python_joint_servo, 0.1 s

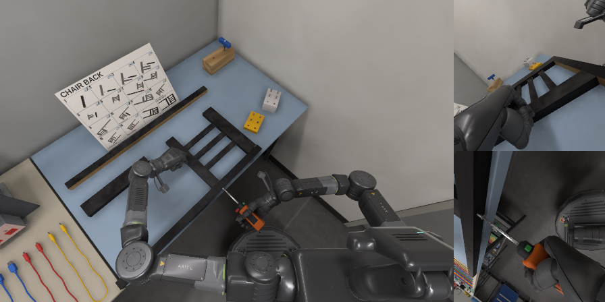R joints 71 5 -94 100 -85 44 -50, 226 239 11, -62 78 -1, 10 6 -99, 0, tips 15 41 119, 20 57 122, 4 45 120, -12 50 120, -29 61 109. L joints 55 86 -63 78 152 -54 -82, 467 476 33, 21 -30 -93, -67 64 -36, 0, tips 21 -44 80, 17 -51 125, 6 -43 75, -10 -40 66, -23 -39 60. Torso joints 203. Base. Camera 106 354 930, 42 -7 -90, -1 -100 7
right.servo_j([1.245, 0.088, -1.637, 1.743, -1.486, 0.770, -0.868])
right.gripper.move(0.000)
right.move_thumb(0.015, 0.041, 0.119)
right.move_index(0.020, 0.057, 0.122)
right.move_middle(0.004, 0.045, 0.120)
right.move_ring(-0.012, 0.050, 0.120)
right.move_little(-0.029, 0.061, 0.109)
left.servo_j([0.965, 1.501, -1.102, 1.361, 2.661, -0.936, -1.424])
left.gripper.move(0.000)
left.move_thumb(0.021, -0.044, 0.080)
left.move_index(0.017, -0.051, 0.125)
left.move_middle(0.006, -0.043, 0.075)
left.move_ring(-0.010, -0.040, 0.066)
left.move_little(-0.023, -0.039, 0.060)
torso.move(0.203)
base.move(0.000, 0.000, 0.000)

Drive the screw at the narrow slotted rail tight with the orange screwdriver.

right.servo_j([1.236, 0.077, -1.617, 1.710, -1.445, 0.785, -0.924])
right.move_thumb(0.021, 0.072, 0.103)
right.move_index(0.020, 0.039, 0.115)
right.move_middle(0.005, 0.043, 0.119)
right.move_little(-0.028, 0.057, 0.108)
left.servo_j([0.950, 1.476, -1.123, 1.355, 2.637, -0.930, -1.429])
left.move_thumb(0.022, -0.044, 0.081)
left.move_index(0.017, -0.053, 0.125)
torso.move(0.202)
